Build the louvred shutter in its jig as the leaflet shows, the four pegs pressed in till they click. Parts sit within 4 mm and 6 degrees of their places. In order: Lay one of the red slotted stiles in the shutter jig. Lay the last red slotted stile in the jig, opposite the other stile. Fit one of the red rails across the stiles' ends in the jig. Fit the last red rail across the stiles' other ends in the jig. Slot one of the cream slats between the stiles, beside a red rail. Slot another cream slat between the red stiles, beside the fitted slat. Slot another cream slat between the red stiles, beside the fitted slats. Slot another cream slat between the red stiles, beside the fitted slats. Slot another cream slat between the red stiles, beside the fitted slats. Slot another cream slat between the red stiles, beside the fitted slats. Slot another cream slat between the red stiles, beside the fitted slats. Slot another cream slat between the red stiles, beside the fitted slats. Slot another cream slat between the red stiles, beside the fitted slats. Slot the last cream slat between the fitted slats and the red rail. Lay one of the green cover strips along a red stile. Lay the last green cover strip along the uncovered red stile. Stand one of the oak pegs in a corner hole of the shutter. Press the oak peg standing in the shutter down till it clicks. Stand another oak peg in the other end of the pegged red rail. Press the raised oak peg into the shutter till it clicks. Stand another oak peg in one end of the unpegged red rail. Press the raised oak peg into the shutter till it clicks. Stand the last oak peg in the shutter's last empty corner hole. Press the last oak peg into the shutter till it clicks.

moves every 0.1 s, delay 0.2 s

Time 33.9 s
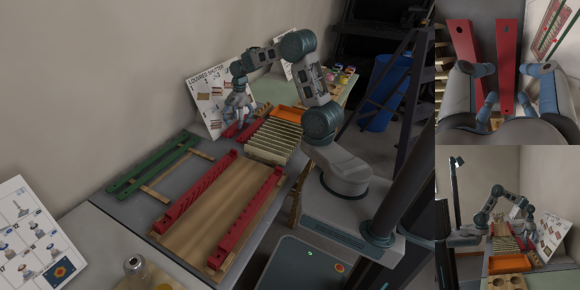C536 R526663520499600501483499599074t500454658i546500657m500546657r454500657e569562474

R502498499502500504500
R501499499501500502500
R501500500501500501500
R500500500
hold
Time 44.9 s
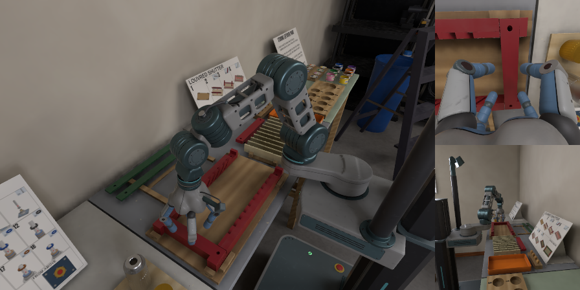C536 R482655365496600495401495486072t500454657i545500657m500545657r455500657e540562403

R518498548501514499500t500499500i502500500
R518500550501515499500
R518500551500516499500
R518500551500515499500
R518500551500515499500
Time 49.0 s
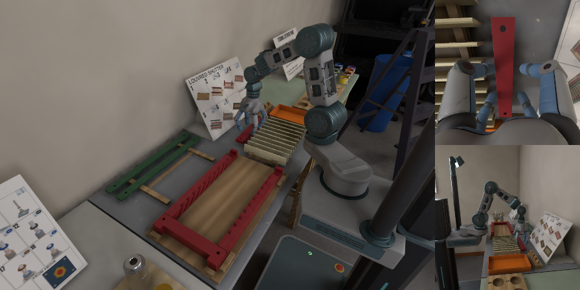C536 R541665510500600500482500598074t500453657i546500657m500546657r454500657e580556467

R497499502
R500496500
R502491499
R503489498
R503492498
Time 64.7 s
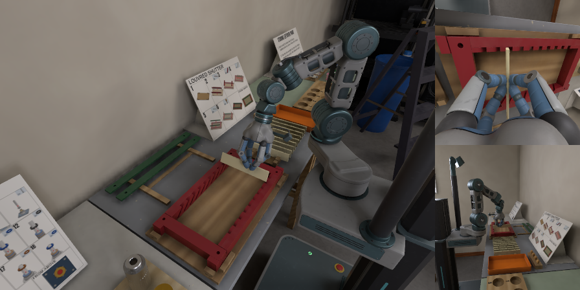C536 R529651421479593469405473485007t500488656i513500657m500513656r488500656e602551450

R470502455487501508500e471507492
R472501457487501508500
R471502457488501508500t500522486m501467476
R474504461490501507500
R480506468492500505500
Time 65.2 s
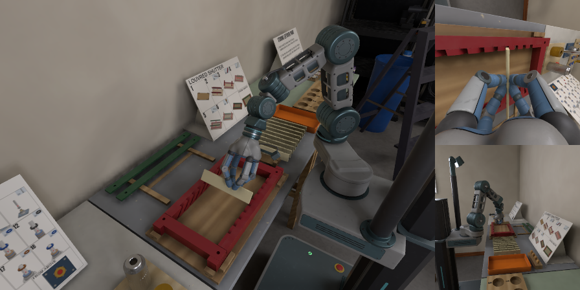C536 R513651398467580451410458493007t500488656i513500657m500513656r488500656e587555447

R484509476495500503500
R488511483497501502500
R494509489
R497505495
R498503498
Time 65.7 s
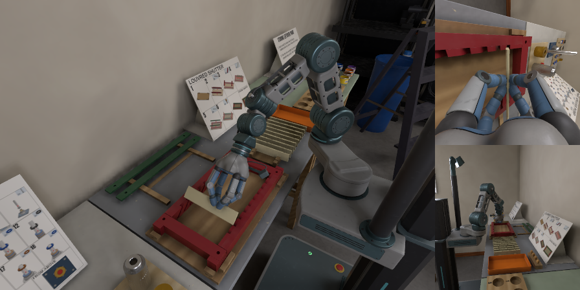C536 R501655382461571442413451499007t500488656i513500657m500513656r487500656e573559441

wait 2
Rm501467475
Rm501467475
Rm501467475
Rm501467475
R501500500499499501500m501467475
R501500499498499501500m501467475
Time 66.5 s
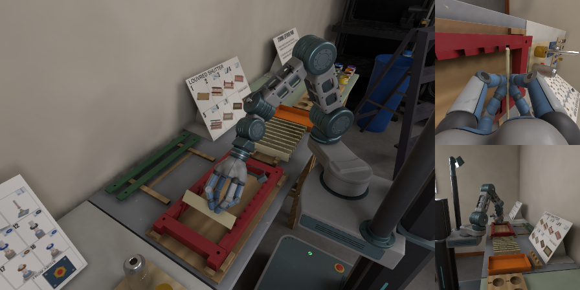C536 R500656381460571442413450499007t500488656i513500657m500513656r487500656e571560440

Rt500522487m501467476
R500501499m502467475
R500502498500499500500m502467475
R499503497m502467475
R498504497m502467475
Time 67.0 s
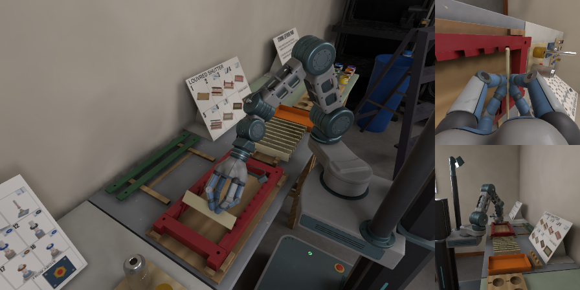C536 R501657381460570440414450499007t500488656i513500657m500513656r487500656e571560441

R498504496i465499473m502467475r532499476
R498504496i465499473m502467475r532499476
R498504497i465499473m502467475r532499476
R498504497i465499473m502467475r532499476
R498504497i465499473m502467475r532499476
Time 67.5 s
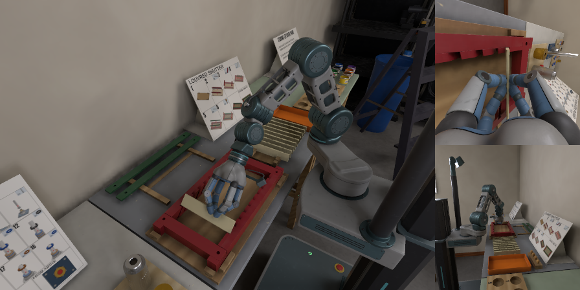C536 R500659379460570440414450498007t500488656i513500657m500513656r487500656e568561439

R498504496i465499473m502467475r532499476
R498504497i465499473m502467475r532499476
R498504497i465499473m502467475r532499476
R497504497i465499473m502467475r532499476
R497504496t501521487i465499473m502467475r532499476
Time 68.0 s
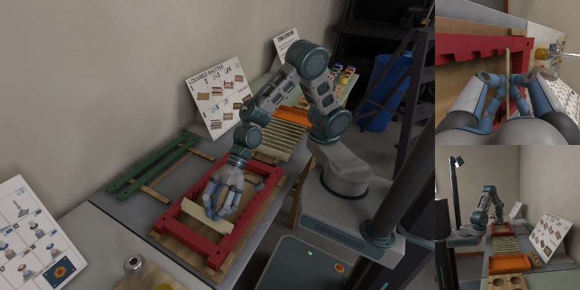C536 R498661377460570440414450498007t500488656i513500657m500513656r487500656e566562438

R498504496t501521487i465499473m502467475r532499476
R498504497t501521487i465499473m502467475r532499476
R498504497t501521487i465499473m502467475r532499476
R498504497t501521487i465499473m502467475r532499476
R498504496t501521487i465499473m502467475r532499476
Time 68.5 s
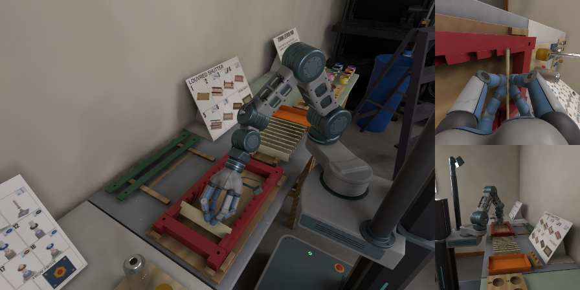C536 R497663375460570440414450499007t500488656i513500657m500513656r487500656e563564437

R498503496t501521487i465499473m502467475r532499476
R498504497t501521487i465499473m502467475r532499476
R498503498t501521487i465499473m502467475r532499476
Rt501521487i465499473m502467475r532499476
Rt501521487i465499473m502467475r532499476
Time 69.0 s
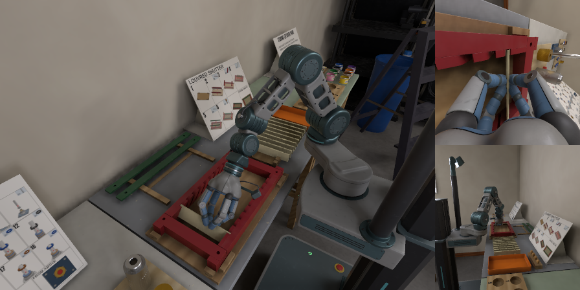C536 R496666373460570440414450499007t500488656i513500657m500513656r487500656e561565435

Rt501521487i465499473m502467475r532499476
Rt501521487i465499473m502467475r532499476
Rt500512494i479499487m502480488r519499488
Rt500501499i498500499m500498499r502500499
Rt500498500i502500500m500502500r498500500
Rt500496500i504500500m500504500r496500500
Rt500492500i508500500m500508500r492500500
Rt500491500i508500499m500509500r491500500
Ri507500500m500506501r493500501
Rt500497501i503500501m500502501r497500501
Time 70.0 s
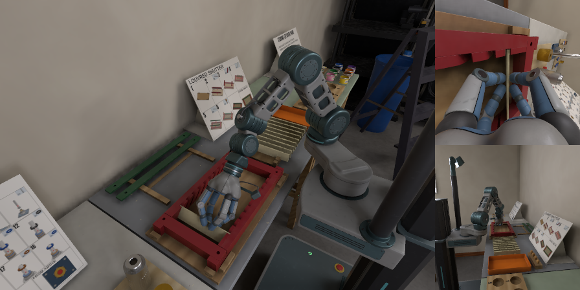C536 R496666373460570440414450499020t500481657i520500657m500520657r481500656e560565435

R501499500t500500501
R502497502i499500500
R504492507i499500500
R509484514
R514478523501500499500t500502499i497500499m500497499r503500499
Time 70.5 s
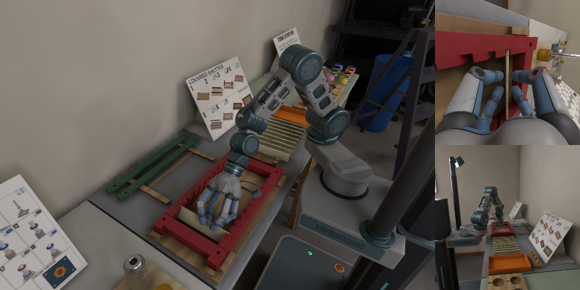C536 R496665374460570440414449498028t500476658i524500658m500524658r476500657e561565435

R519475530502500498500t500507497i490500496m500490496r510500496
R523478536504500497500t500503499i496500499m500496499r503500499
R526486540507500496500t500506498i491500496m500491496r509500496
R527494543509499494500t500497502i504500502m500504502r496500502
R527498544510499493500
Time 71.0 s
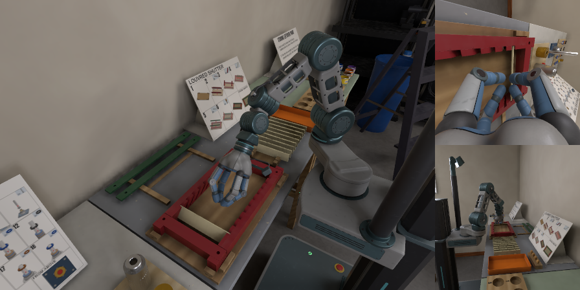C536 R506654388462573443412452497017t500481656i518500656m500518656r482500655e576558443

R528499544511500493500
R528500544511500493500
R528500544511499493500r499500501
R528500544511499493500
R529500544511500493500
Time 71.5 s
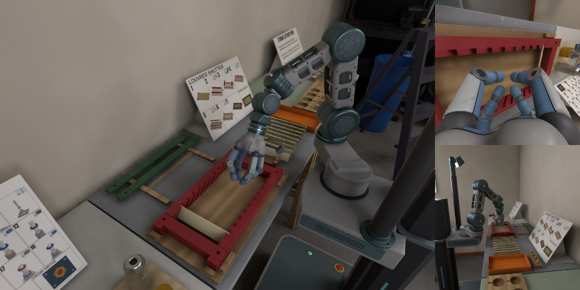C536 R522653411472586457407464489024t500478658i521500657m500521657r479500657e594553449

R528500544512500493500
R528501544512499493500
R527501544511500493500
R528500544511500493500
R528500544511500493500
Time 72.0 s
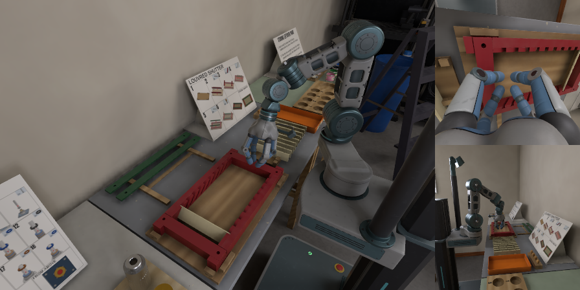C536 R538653434483595475404478482024t500478658i521500657m500521657r478500658e608551450

R527500543511500493500
R527500542511500493500
R524502537510500493500
R520505531509500495500
R514509522507500496500
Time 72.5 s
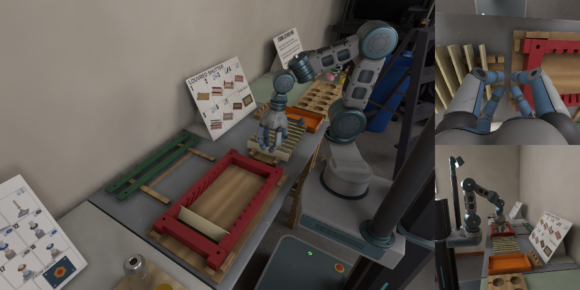C536 R554653456495600492402493479024t500478658i521500657m500521657r478500658e618551449

R508513513
R504514507502500498500
R501509503
R500505500
hold
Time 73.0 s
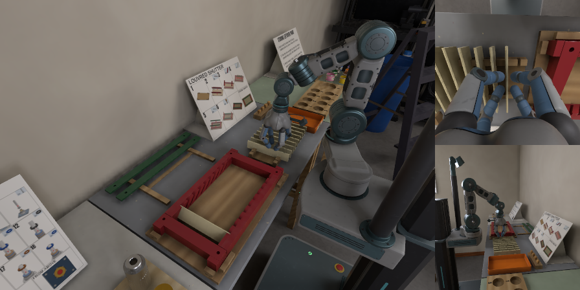C536 R560658465500600499402500479024t500478658i521500657m500521657r478500658e617551449

hold
hold
R500502500
R500506500
R500511500
R500513500
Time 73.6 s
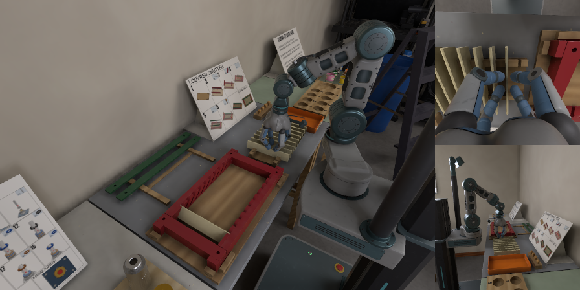C536 R560659465500600500402500479024t500478658i521500657m500521657r478500658e616551450

R500511500
R500507500
hold
hold
Rt500505500i495500500m500495500r506500500
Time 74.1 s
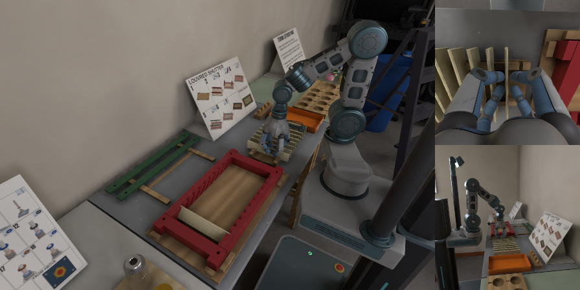C536 R560665465500600500402500479024t500478658i521500657m500521657r478500658e612551451

hold
Rt500506500m500495500r506500500
Rt500506500i495500500m500495500r506500500
Rt500503500i495500500m500495500r506500500
Rt500505497i494500497m500494497r507500496
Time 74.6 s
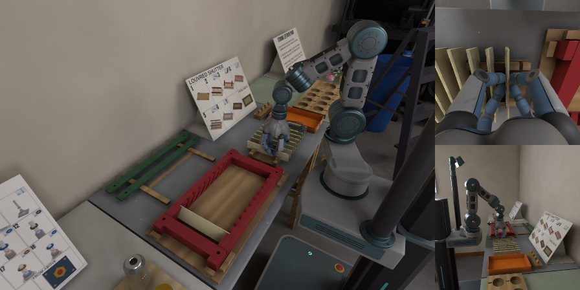C536 R560665465500600500402500479015t500483658i517500657m500517657r483500658e612551451

Rt500514492i480500488m500480488r521500487
Rt500522486i468500477m500468477r532500476
Rt500523484i466500474m500465473r535500473
R500497500t500522485m500466474r533500474
R500492500r533500475
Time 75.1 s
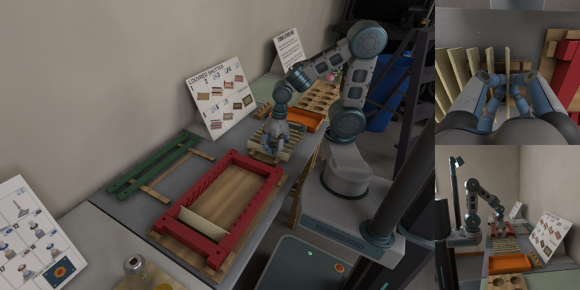C536 R560665465500600500402500479008t500487656i514500657m500514657r487500657e612551451

R499482499t500521486m500467475
R498473498500500501500
R495471493499500501500
R492476486496500502500
R484485476493500503500
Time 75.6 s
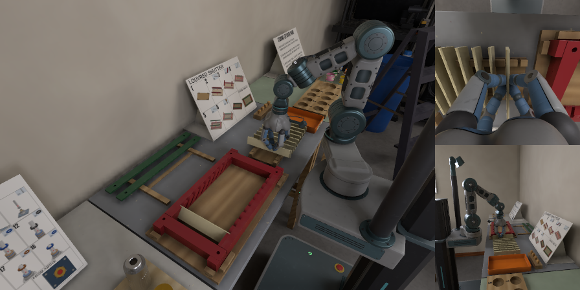C536 R560658465499600500402499479007t500488656i513500656m500514656r488500656e617551449

R478493467491500505500
R473499460489500506500
R472501456488500507500
R471501455488501507500
R471501455487501507500
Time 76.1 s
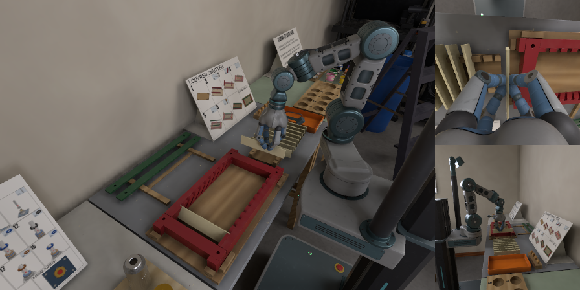C536 R550651451492599488403490480007t500488656i513500656m500513656r488500656e617551449

R471501455487500508500e480502502
R471501455487500508500
R472501455487501508500
R470501455487501508500
R470501455487500508500
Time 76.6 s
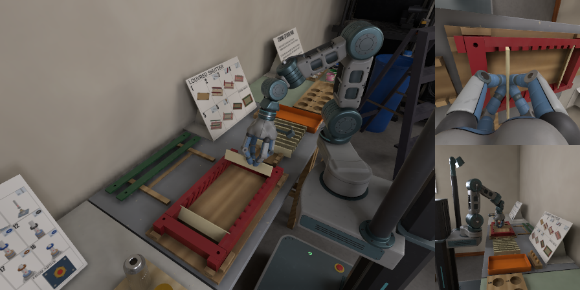C536 R533651427479592468405473485007t500488656i513500656m500513656r488500656e606552451

R471501455488500508500
R472501456488501508500t500521487m500466474
R473502457488501507500
R476504463490500506500
R479507469492500505500
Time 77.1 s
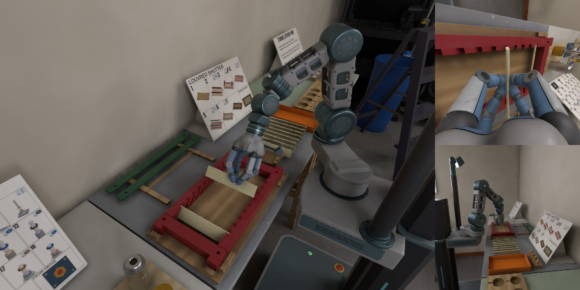C536 R516651403466580450410457493007t500488656i513500656m500513656r488500656e591553449

R485510477
R490511483498501502500
R494508490
R497504496
R499502499
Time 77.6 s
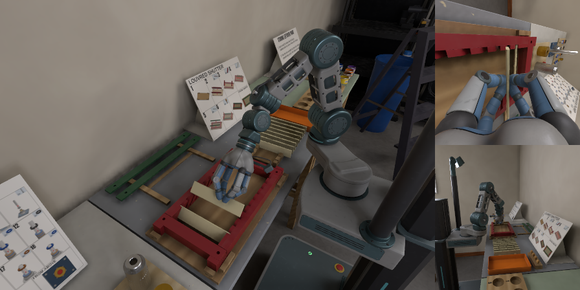C536 R506655389461571442413451498007t500488656i513500656m500513656r488500656e576557444

hold
hold
R500500500
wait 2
R499501500499500501500
R499502500498500501500
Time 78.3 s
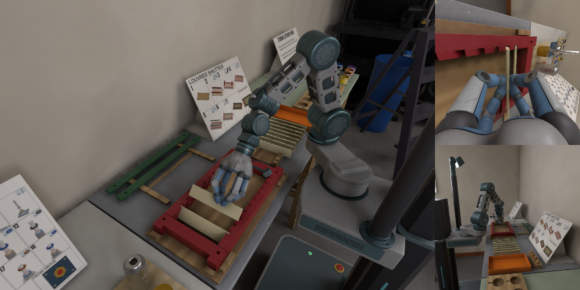C536 R505656387460571442413450499007t500488656i513500656m500513656r488500656e574557443

R499502500
R499503498
R498504496
R498504496t500520488i467501475m501466474r533501476
R498504496
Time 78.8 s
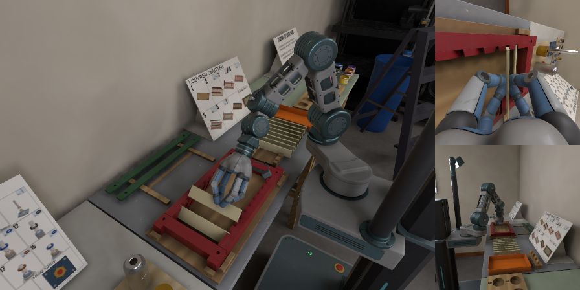C536 R504657387459570441414449500007t500488656i513500656m500513656r488500656e573558443

R498504496
R498504497
R498504497
R498504497
R498504497
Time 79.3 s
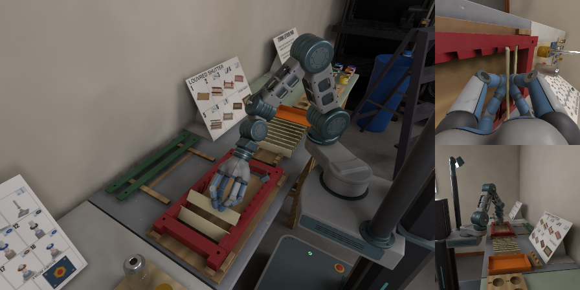C536 R503660385459570441414449500007t500488656i513500656m500513656r488500656e570559442

R498504497
R498504496i467501475m501465474r533501476
R498504496i467501474m501465473r533501475
R498504497
R498504497
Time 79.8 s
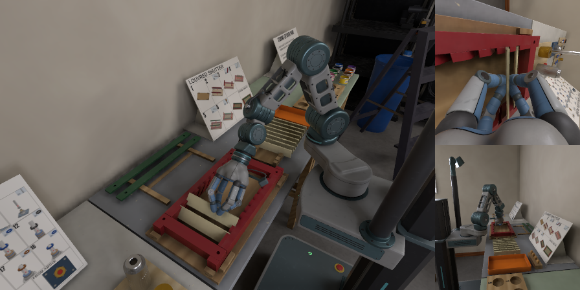C536 R502662383459570441414449500007t500488656i513500656m500513656r488500656e567560441

R498504497
R498504496
R498504496
R498504497
R498504497
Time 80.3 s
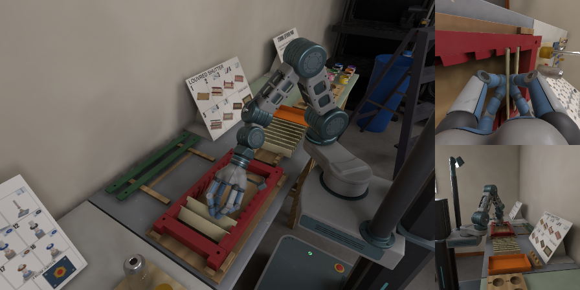C536 R501664381459570441414449500007t500488656i513500656m500513656r488500656e564561439

R498503497
R498503497
R498502498
Ri467501475m501465473r533501476
hold
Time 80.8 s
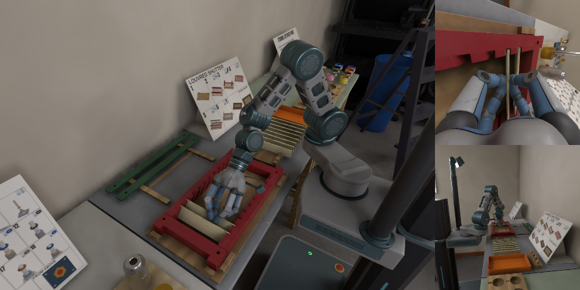C536 R500666379459570441414449500007t500488656i513500656m500513656r488500656e562563438

hold
Rt500514492i475501483m501474482r524501484
Rt500504498i492500496m500492496r507500496
Rt500499500i501500500m500501500r499500500
Rt500497500i503500500m500503500r497500500
Rt500495500i505500500m500505500r494500500
Rt500491500i509500500m500508500r490500500
Rt500490500i509500500m500509500r490500500
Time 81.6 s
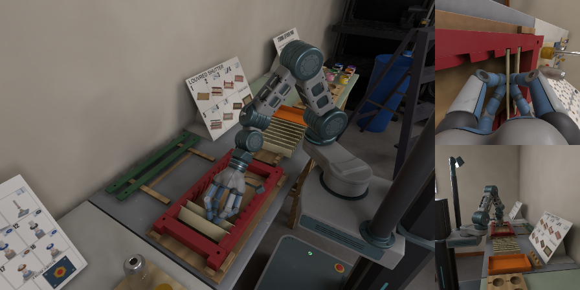C536 R499666380459570441414449500013t500485656i516500657m500517657r485500657e561563438

Rt500495501i505500501m500505501r495500501
Ri501500501
R502498502
R504494505m500499500
R508486512
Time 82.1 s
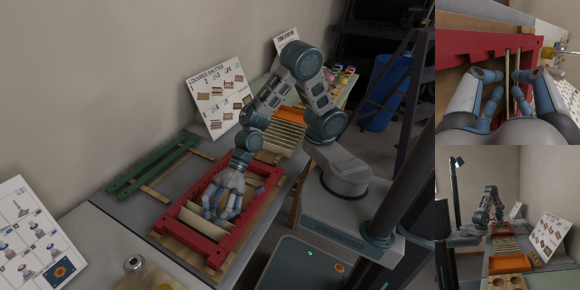C536 R499666379459570441414449500030t500476657i524500657m500525658r476500658e561563437

R512478520i499500500m500498500r502500500
R518474528501500499500t500505498i491500496m500491496r510500496
R522476535503500498500t500501500i499500500m500499500r502500500
R525483539506499496500t500506498i490500496m500490496r510500496
R527491542509499495500t500499501i502500501m500502501r499500501
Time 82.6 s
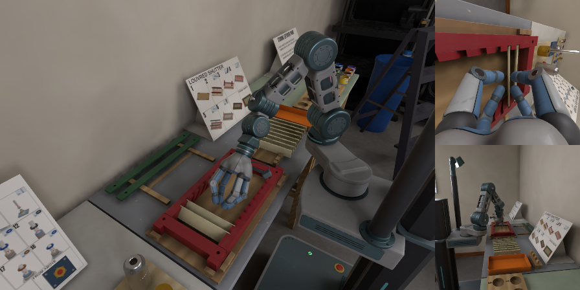C536 R506656389459570442414450499022t500478656i520500656m500520656r481500656e573558443

R527496544510499494500t500505498i493500497m500493497r507500497
R528499544511500493500t500498501i505500502m500505502r495500502
R528500544511500493500i504500502r495500502
R528500544511499493500
R528500544511499492500t500499501
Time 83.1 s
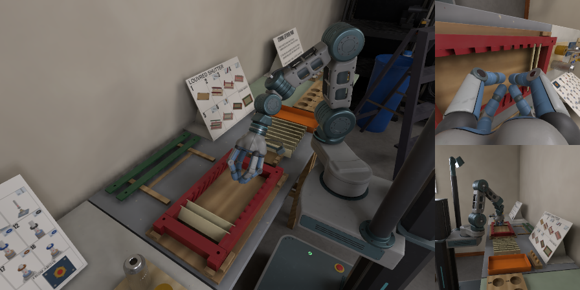C536 R522653411467582454409459492018t500480656i518500656m500518656r483500656e594553450

R528500544511499492500
R528500544511499493500
R528500545512500493500
R529500544512500493500
R528500544511500492500
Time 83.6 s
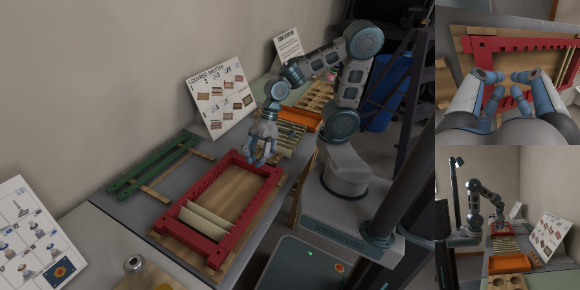C536 R538653435479593470405473484024t500479658i521500657m500521657r479500657e609552451

R528500545511500492500
R528500544511499493500
R527501542511499493500
R525501539511500493500
R520504533509500494500
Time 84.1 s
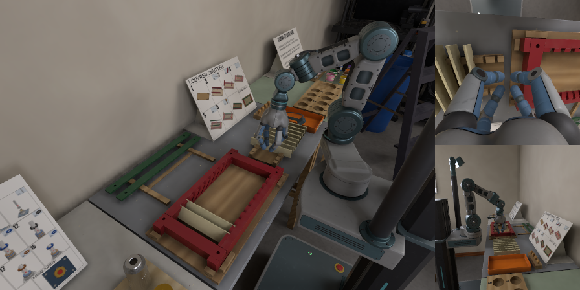C536 R555653458492599488403489479024t500479658i521500657m500521657r479500657e619552448

R516507525507500496500
R510512516505500497500
R505515508
R502512503
R500506501e498501505
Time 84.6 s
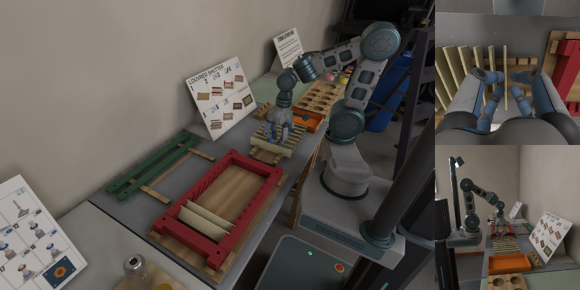C536 R564657471500600499402500479024t500479658i521500657m500521657r479500657e620552448

R500502500
hold
hold
hold
R501503500
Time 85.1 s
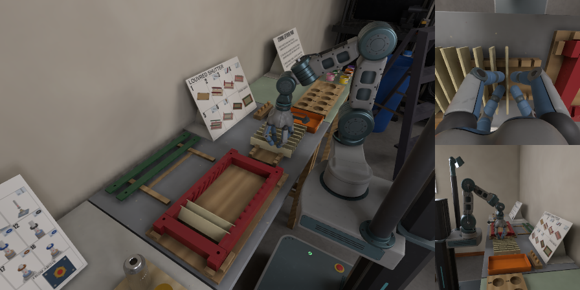C536 R564659471500600500402500479024t500479658i521500657m500521657r479500657e619552450

R500506500
R500510500
R501511500
R501509500
R500506500
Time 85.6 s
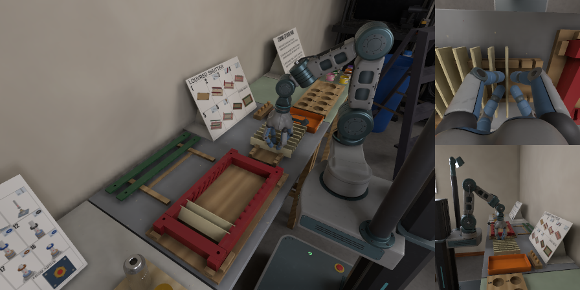C536 R564663471500600500402500479024t500479658i521500657m500521657r479500657e617552450

hold
hold
Rt500505500i496500500m500496500r505500500
hold
Rt500505500i495500500m500496500r505500500
Rt500506500i495500500m500496500r505500500
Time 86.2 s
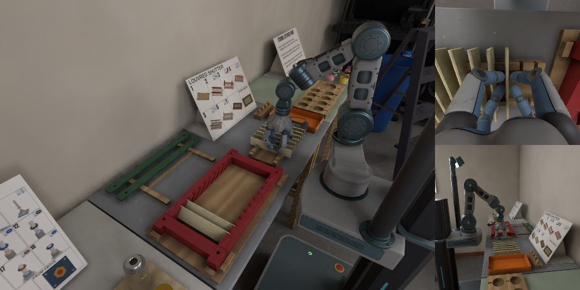C536 R564665471500600500402500479022t500480658i521500657m500521657r480500658e615552451

Ri495500500m500496500r505500500
Rt500501499i499500499m500499499r502500499
Rt500509494i485500491m500486492r515500491
Rt500519488i472500481m500473482r527500481
Rt500524484i465500474m500465475r535500474
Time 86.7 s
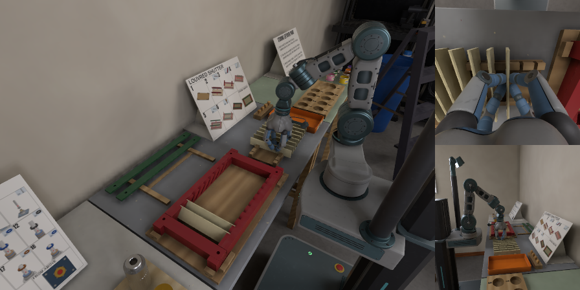C536 R565665471500600500402500479013t500485658i516500658m500517658r485500658e615552451

R500497500m500467476r533500475
R500492499t500522486i467500476m500468477r532500476
R500482499t500521486
R499473498
R495471493498500501500
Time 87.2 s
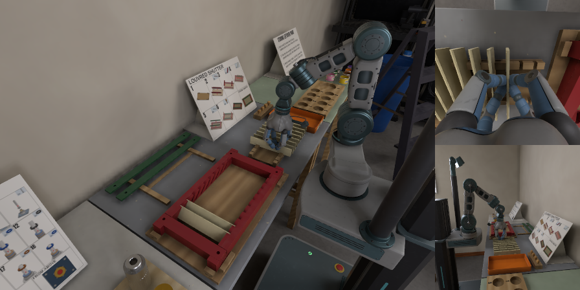C536 R564663471500600500402500479007t500488656i514500656m500514656r488500656e617552451

R491476486496500502500
R484485476494500503500
R478494467491500505500
R474499460489500506500
R472501457488500507500
